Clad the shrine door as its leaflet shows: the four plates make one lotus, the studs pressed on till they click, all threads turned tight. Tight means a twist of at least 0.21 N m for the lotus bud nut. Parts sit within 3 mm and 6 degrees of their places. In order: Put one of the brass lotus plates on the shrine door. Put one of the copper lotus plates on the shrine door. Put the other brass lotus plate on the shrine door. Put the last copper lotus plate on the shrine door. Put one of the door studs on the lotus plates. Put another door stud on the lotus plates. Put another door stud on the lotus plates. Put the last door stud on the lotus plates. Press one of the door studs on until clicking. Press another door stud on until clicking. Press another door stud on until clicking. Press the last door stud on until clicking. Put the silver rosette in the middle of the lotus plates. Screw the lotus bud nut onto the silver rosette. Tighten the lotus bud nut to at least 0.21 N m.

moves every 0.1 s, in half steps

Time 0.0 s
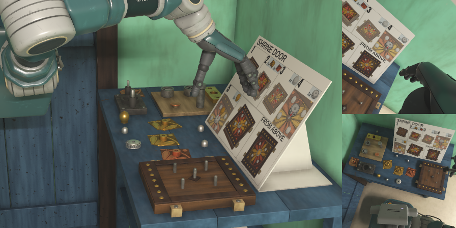C522 R525600534499600500596501528096t515488623i521606624m504606625r487607622l472604602e447549465

R497498501
hold
Ri501500500r500489501l500498501
Ri502500500m501500500r500458494l502476507
Rm502500500r502436467l506446496
Rm502500500r503448447l507438468
Ri501500500r502476454l504461454
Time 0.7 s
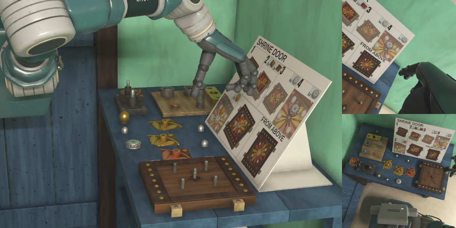C522 R525600534499600500596501528096t515488623i523606624m506606625r489544592l477551599e447549465

R498500504r501496475l502487462
Rr500500493l500501484
Rl501500495
R497498501r500500498
R499500497503502499500l501500498
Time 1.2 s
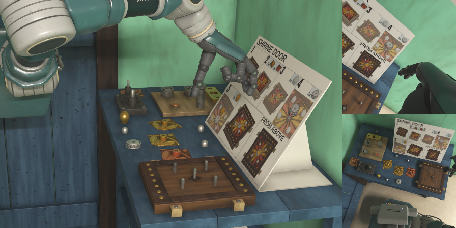C522 R526600534499600500596501528096t515488623i524605624m506606625r490540567l479539561e447549465

R500502491504504500500
R503506486507506499500l500500499
R505510482512506500500
R509516480515508501500
R510520478518510501500
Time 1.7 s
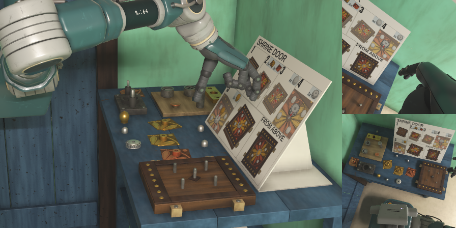C522 R527602530499600509597499523096t515488623i524605624m506606625r490540566l479539560e446557460

R512526482520510502500
R511534488523508504500
R515542494525508505500e506582476
R517548507528506504500e513594480
R519552524528504506500e526596489
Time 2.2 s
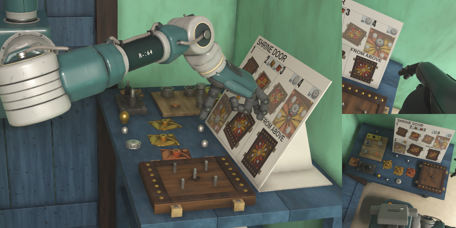C522 R531612528498595530599498515096t515488623i524605624m506606625r490540566l479539560e447576454

R518556546528500506500e538598498
R516556566527494508500
R515554588526490507500e558596518
R513550610524486506500e565572531
R506542635522480505500e580562546
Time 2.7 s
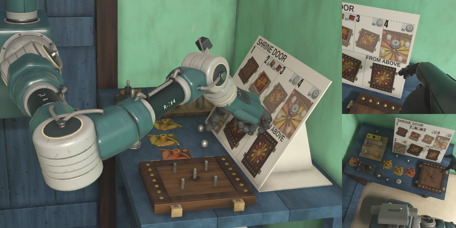C522 R535625547489585551598501520096t515488623i524605624m506606625r490540566l479539560e461602458

R492540655519474506500e590564561
R482528661512472502500e593548572
R469518668507470499500e596532582
R457510670505466496500e594518590
R445506666499464493500e592498598
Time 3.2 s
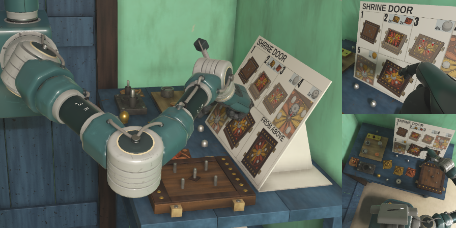C522 R529632589472579554589500546096t515488623i524605624m506606625r490540566l479539560e486614478

R434506658494464490500e586480604
R426508647490464485500e578466607
R422512633486466483500e568454606
R421516614484468480500e556446606
R427518597481470476500e544438602
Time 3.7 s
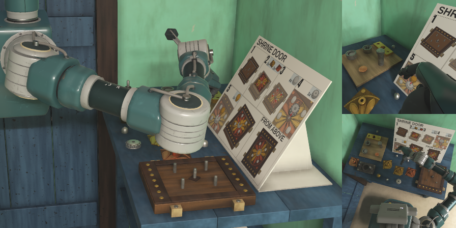C522 R511635624468588536570496571096t515488623i524605624m506606625r490540566l479539560e506604506

R433524577479472475500e533434598
R441528561479474475500e523432590
R451530548479476475500e514434583
R462528536481480476500e506436572
R472526526483484477500e499442568
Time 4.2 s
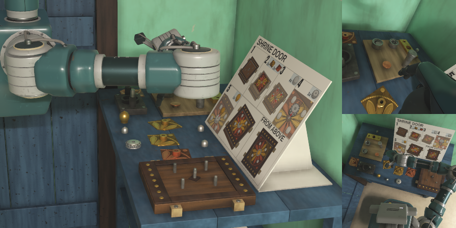C522 R498643638483598513551497586096t515488623i524605624m506606625r490540566l479539560e511587529

R479524518485486478500e495446559
R484520512486488481500e494456549
R491516509488492484500e494466536
R494512506492494489500e495476527
R496508503495496493500e496482516
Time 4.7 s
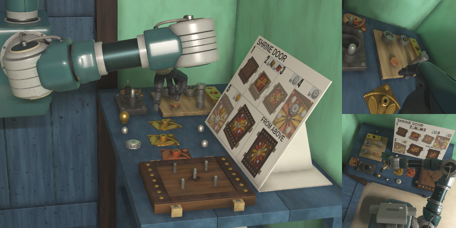C522 R495648640498600501542500591096t515488623i524605624m506606625r490540566l479539560e510576541

hold
hold
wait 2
R496500503
hold
R496500503
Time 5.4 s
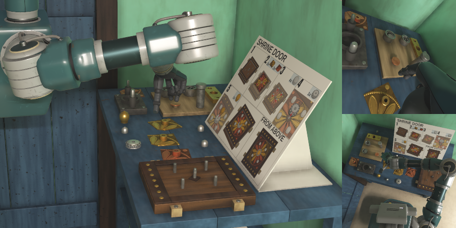C522 R495649640499600500542500591096t515488623i524605624m506606625r490540566l479539560e509575542

hold
hold
R497506501499500497500t500505501i500491501m500494500
R497510501t500511501i500486501m500489500
R497514501t500511501i500486501m500488500
R497514501t500513500i500489500m500488500
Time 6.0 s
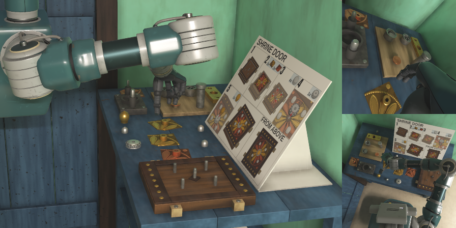C522 R495651640500600500542500591079t515499624i524591626m506595625r490540566l479539560e509576542

R497516501t500512500i500489500m500488500
R497514501t500513500i500489500m500488500
R497514501t500513500i500489500m500488500
R497514501t500512500i500488500m500488500
R499514502t500510500i500495500m500488500
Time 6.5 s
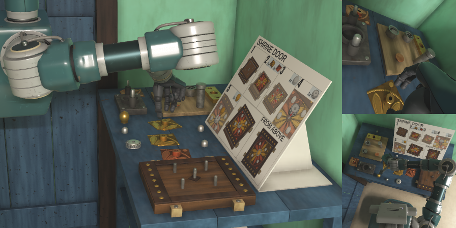C522 R495655640500600500542500591043t515517624i524574626m506576625r490540566l479539560e510579543

R499514502t500508500i500494500m500495500
R497514501t500502500m500495500
R497514501t500503500
R497514501t500505499i500496499m500495499
R497514501t500501500i500500499m500499500
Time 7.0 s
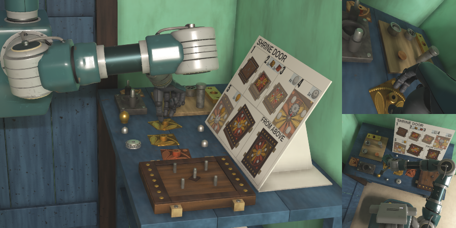C522 R495658640500600500542500591029t515525624i524568625m506569625r490540566l479539560e510582543

R498514499t500501500
R500514500t500499500i500502500
R499514502
R496514503
hold
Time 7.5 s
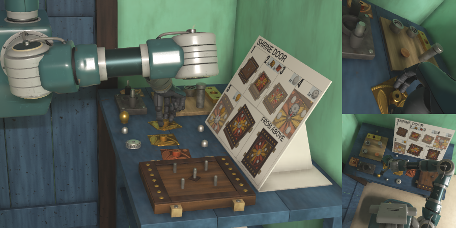C522 R495661640500600500542500591030t515524624i524570625m506569625r490540566l479539560e511585544

R497504501
Rt500500501
hold
Rt500501500i500499500m500498500
R498502499t500505500i500497500m500495500
R498500499e499494502
R499498502501498498500i500496500m500495500
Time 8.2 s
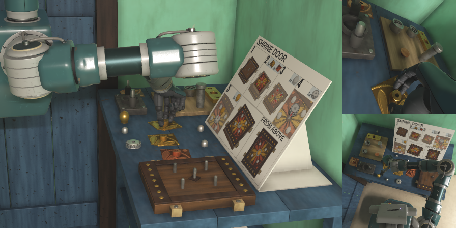C522 R495661640500600500542500591023t515528624i524567625m506565625r490540566l479539560e511584544

Rt500505500i500497501m500495500
R497500501t500504500i500496500m500495500
Rt500504500i500496500m500495500
Rt500499500i500494500m500500499
Rt500499500
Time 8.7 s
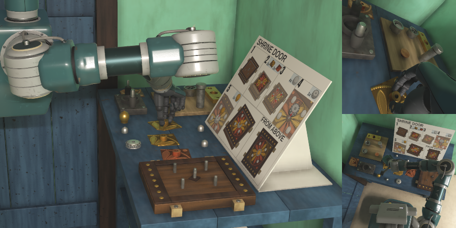C522 R495661640501600500541499591017t515530625i524562626m506562626r490540566l479539560e511584544

Rt500503499i500500499m500497499
Rt501511498i499499499m500494499r500501499l500500499
Rt501516496i499497498m500492498r500500497l501500497
Ri499495499
Rt501513496r500500497
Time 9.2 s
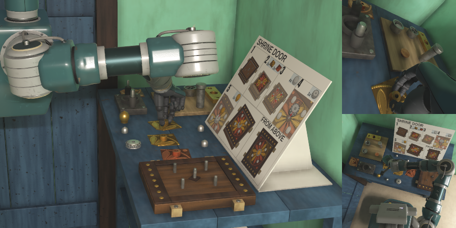C522 R495661640501600500541499591014t515532625i524562625m506561626r490540563l479539557e511584544

R497498501r500500497l501500497
R497490501i499494498m500492497
R498478499r500500497
R499448493500496500500r500500497l500500498
R500422479500490500500t500514496l500500498
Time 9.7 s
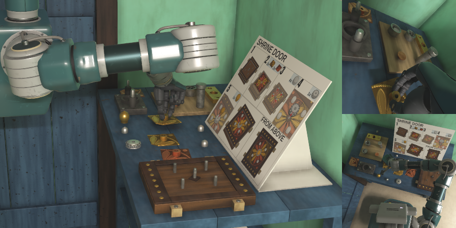C522 R495654639501600500539499592014t516532624i524562625m506561626r490540559l479539554e510581542

R504416447500476500500t500515495i499494498m499491496r500501497l500501498
R505432416499462502500t501517494i499493497m499490495e483444393
R509460393499454502500l500501499
R509484384500448500500i499492498r499501499l500501499
R509498384500446500500t500517495e475540370
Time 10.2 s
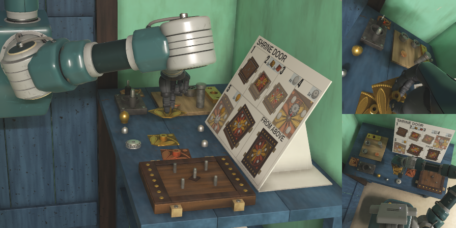C522 R498642615501600500504499600013t516533624i524562625m506560625r490541557l479541552e506571515

R508500390499446502500e474578376
R507502387497442501500r500502499l500501499e468590391
R507504379497438501500
R509502371497436501500
R510502369497438501500
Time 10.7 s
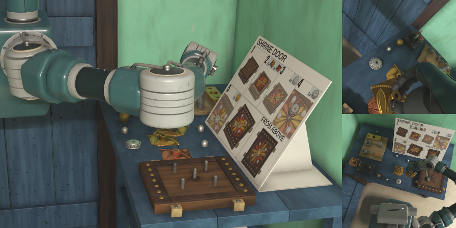C522 R501642584501600500453500588013t516533624i524562625m505560625r490543556l478542551e497587487

R508502372499442502500e452520437
R508502377499452502500e454510447
R506504389497462501500e454506450
R505508407497476501500
R503510436497486501500
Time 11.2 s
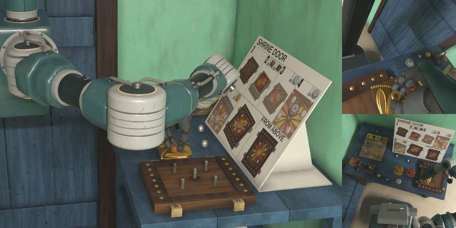C522 R503643557501600501427500568013t516533624i524562625m505560625r490543556l478542551e485591473

R502508467
R499502493497498501500
hold
hold
R496508503498492499500
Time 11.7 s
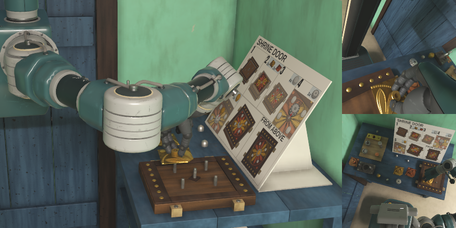C522 R503644554501600500425500566013t516533624i524562625m505560625r490543556l478542551e483591471

R496518507498486499500
R496522507500488500500
R498520504
R498518499
R497516501t499516494
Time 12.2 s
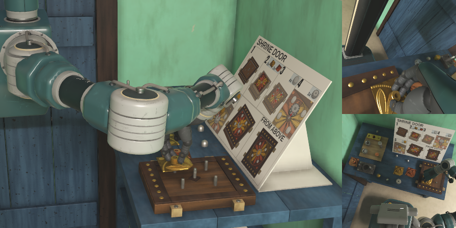C522 R503650555501600500421500561013t516533624i524562625m505560625r490543556l478542551e485593473

R497516501
R497516501
R499514502
R499512502
R497512501
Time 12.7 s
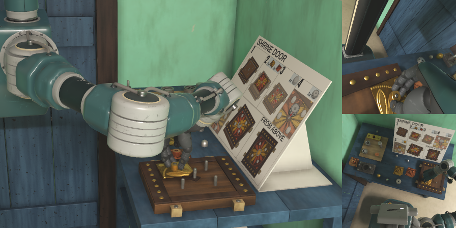C522 R503654555501600500421500561013t515533624i524561625m505560625r490543556l478542551e485594473

R497510501
R497508501
R498506504
R496504503
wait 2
R497502501t501509498i499496499m500496499
Rt500501500i500500501m500500501
Rt500499500i500501500m500501500
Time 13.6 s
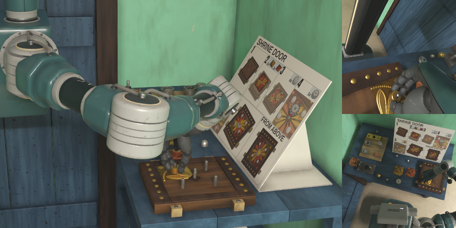C522 R503655555501600500421500561015t515531625i524561626m505560626r490543556l478542551e485595473

Rt500499500i500502500m500502500
Rt500498499i500503499m500502499
R499498502500498500500t500497500i500504500m500503500
R498470504500496500500t500492500i500508500m500508500r500500503l500499503
R498440512500492500500r500499504
R498434545498484499500t500496500m501505500r500498507l501498506
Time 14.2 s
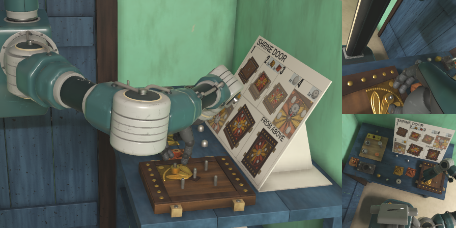C522 R503648556501600500418500558031t514523624i524570625m505569625r490542559l478541553e486594474

R500448580498476499500i499501500l500499503
R501470606500468500500r500500504
R503488611500464500500r500500502l500500502
R500502607500466500500r500500502
R500512596500472500500
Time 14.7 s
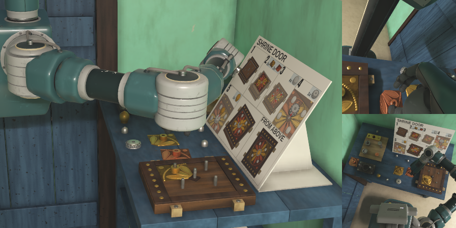C522 R504643582500600500405500533031t514523624i523570625m506569625r490541565l478540558e503593498

R497528567500480500500r500500502l501500502
R498538540501488498500r500499501e518492546
R499530515501494498500e507486520
hold
hold
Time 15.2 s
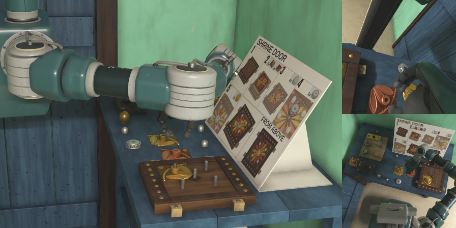C522 R504649590501600500403501525031t514523624i523570625m506569625r490540566l479540559e508593510

hold
R498528504
R498554504
R497562501
R498546499e500520504
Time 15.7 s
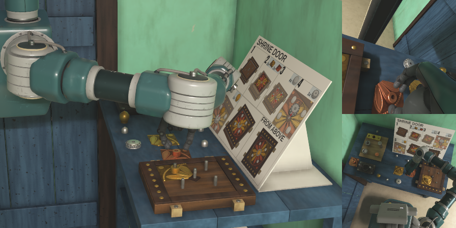C522 R504659590500600500403500525031t514523624i523570625m506569625r490540566l479540559e508597511

R498526499e501506503
Re500502500
hold
hold
Rt501503500i500498500m500497500
R497498501t501505500i500496500m500495500
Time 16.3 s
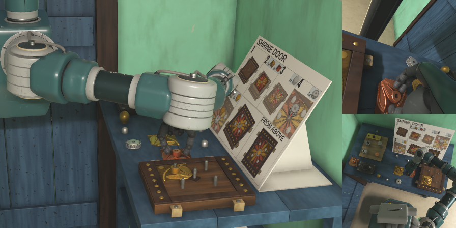C522 R504661590501600500403501525031t515524624i523570625m506569625r490540566l479540559e508598511

Ri500496500
Rt500504500i500496500m500495500
Rt500504500i500496500m500495500
Ri500496500m500495500
Rt500504500i500496500m500495500
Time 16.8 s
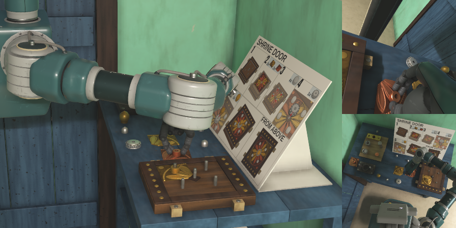C522 R504661590501600500403501525018t515530624i523563625m506562626r490540566l479540559e508598511

Rt500499500i500495500m500500499
Ri500495500m500501499
Rt500505499i500499500m500497499
Rt501513497i499498499m500493499r500501498l500500498
Rr500500497
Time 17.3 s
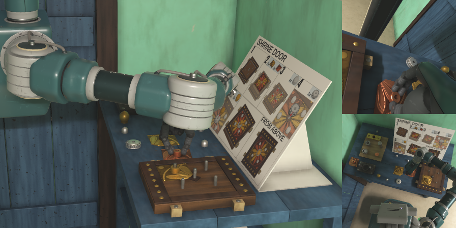C522 R504661590501600500403501525016t515530624i524561626m507561625r490540566l479540559e508598511

Rt501512497i499496498m499494498l501500497
R496498503t501513496i500495498m499493497r500500497
R498490504r500500497l501501498
R499476502l500500498
R499444497500498500500i499495498m500492496r500500497l500500498
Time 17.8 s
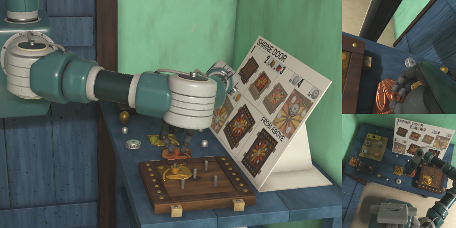C522 R504659590501600500403500525014t516532624i524561625m506560626r490540561l479540555e508597511

R504416489t500513496l500500498e500462488
R524414456500494500500t500514496i498494498r500501497l500501498e490456469
R544436419498490499500t501517495i499493498m499491496l500501498e481468451
R560466394499488502500r500501498l500501498e478490445
R562488390499488502500i500496499m500496499e478500449
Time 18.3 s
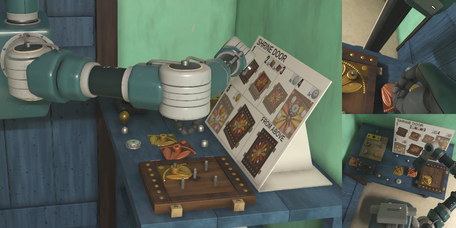C522 R513642575501600501402501519000t516544621i523555623m505552622r490541558l479541552e504590501

R554506406498490499500r499501499l500501499e481500460
R539512428498494499500t499493504i501501502m501501503r500499509l500498508
R522508460t499494504i501501502m500500503
Rt499496503i500499501m500499502
Rt499502501i500496501m500498501
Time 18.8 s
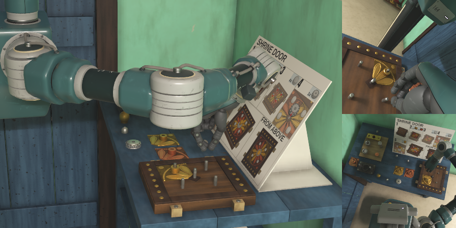C522 R522643560500600501401500514000t515539624i524556625m506552625r490540566l478539559e501590494

R496500503t500504500i500495500
R492498510t500496500i500504500m500507500
R475496537500498500500t500489500i500514501m500513501
R456496567t500484500i500516501m500517500
R442496589500494500500t500487500i500513500m500513500e523496549
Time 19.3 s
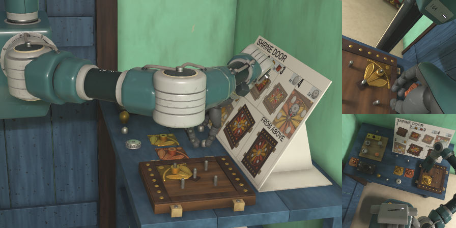C522 R518643566500600500401500513016t515532625i524564627m506563626r490540566l478539559e503591498

R437498598500494500500i500506499e526498560
R437504598500494500500e524498564
R442514589500496500500
R453528570500496500500
R467532548
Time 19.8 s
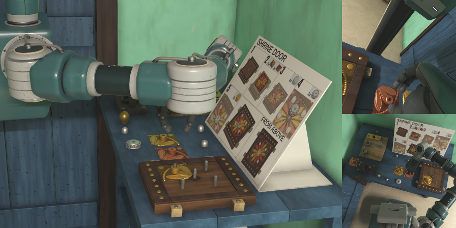C522 R503646589500600499400500508030t515524625i524570626m506570626r490540566l478539559e509591513

R482522524
hold
R497500501
hold
R499506502
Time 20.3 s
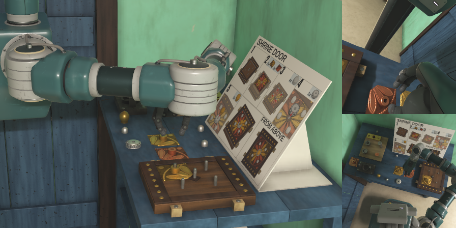C522 R501648592500600500400500508030t515524625i524570626m506570626r490540566l478539559e509593516

R499522502e503504504
R499540502
R499548502
R497546501
R500536500
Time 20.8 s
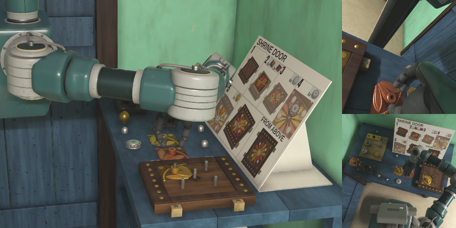C522 R501658592500600500400500508030t515524625i524570626m506570626r490540566l478539559e509597516

R497526501
R497512501
hold
hold
R499500502t500505500i500495500m500496500
R499502502t500506500i500494500m500495500
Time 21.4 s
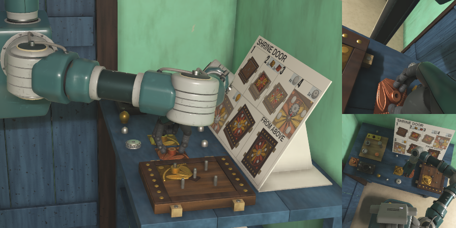C522 R501661592500600500400500508029t515525625i524569626m506569625r490540566l478539559e509599517

Rt500506500i500494500m500495500
Rt500505500i500494500m500495500
Rt500505500i500494500m500495500
Rt500506500i500499500m500495500
Rt500501499m500494499
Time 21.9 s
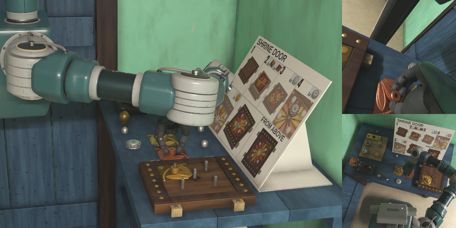C522 R501661592500600500400500508016t515531625i524563626m506562626r490540566l478539559e509599517

Rt500505498i499495499m500498499
Rt500511496i498491497m500495497r500501498l501500498
Rt501518494i498489496m500493496r500500497
Rt502519494i498489497l501500497
Rr500500497
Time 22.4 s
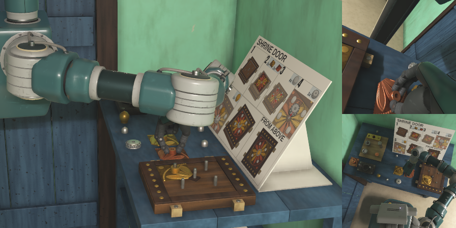C522 R501661592500600500400500508014t515532624i524561625m507560625r491540564l479539557e509599517

Rm499493497r500500497l501500498
R497500501l500500498
R497494501r499500497l500500498
R497482501
R500454496r500500497l500501498e500474496
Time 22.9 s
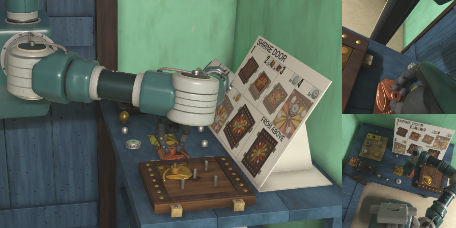C522 R501660592500600500400500508013t515532624i524561626m506560625r490540560l479539554e509598516

R507430488e499460486
R520420468
R533428445r500501498l500501498
R548450421500502500500
R554478409e478488440
